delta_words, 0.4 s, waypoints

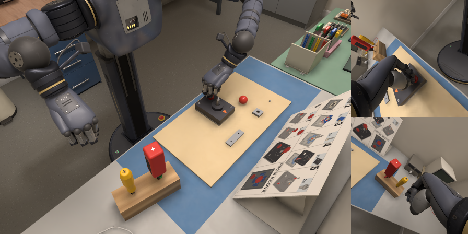R -221 474 343, 0 100 0, 70 0 -71, 0, tips 21 44 80, 17 47 124, 7 43 74, -10 40 67, -22 39 60. L 106 666 674, 0 100 0, 87 0 49, 0, tips 15 -38 125, 24 -52 126, 6 -53 126, -10 -40 66, -22 -39 60. Base. Camera 1585, -4 77 64, 100 5 0

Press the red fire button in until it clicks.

R right 0 open 1t500500500i499501501m500500500r500500500l500499501 L down 15 tipaway 0t501490498i499506498m500505498r500500499l501499498 B500500500
